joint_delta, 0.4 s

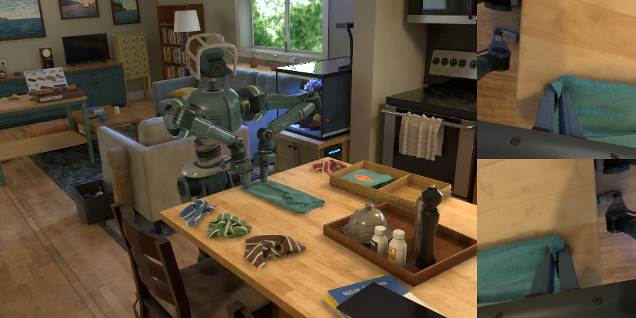R joints 108 24 -126 126 77 -51 15, 341 -55 16, 12 15 -98, -99 2 -12, 8. L joints 97 29 -114 126 74 -61 10, 337 48 17, 11 -17 -98, 99 0 11, 8. Torso joints 457. Base. Camera 1931 -1220 843, -77 55 -33, 59 80 -5

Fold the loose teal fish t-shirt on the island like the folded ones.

R496504498500495505500494 L499501499500498501500493 B500500500
